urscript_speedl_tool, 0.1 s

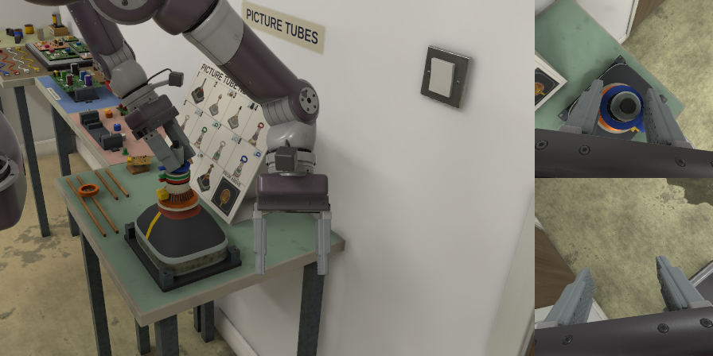R 48 443 595, 3 81 -59, -100 -1 -6, 74. L -156 466 964, 55 80 -23, -38 0 -93, 49. Base. Camera 690, 2 46 89, 100 -3 0

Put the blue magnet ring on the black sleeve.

speedl(in_tool([0.000, 0.000, 0.000, 0.00, 0.00, 0.00]), a=5) # right
rq_move(55) # right
speedl(in_tool([-0.014, -0.001, 0.019, -0.05, 0.20, -0.03]), a=5) # left
rq_move(148) # left
set_base([0.000, 0.000, 0.00])
